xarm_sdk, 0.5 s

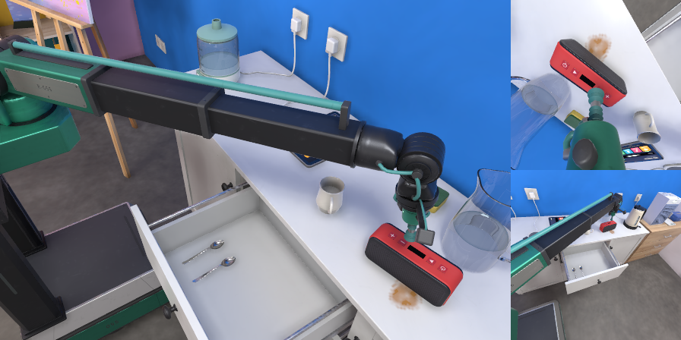R 609 -869 938, 10 -16 -98, -88 45 -16, 40. Camera 119 -1085 1535, 39 62 -69, 85 -53 0
arm.set_servo_cartesian([608.5, -869.3, 937.6, -170.9, -5.5, -118.1])
arm.set_gripper_position(850)

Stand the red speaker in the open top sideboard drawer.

arm.set_servo_cartesian([637.7, -880.8, 910.5, -180.1, 0.1, -117.7])
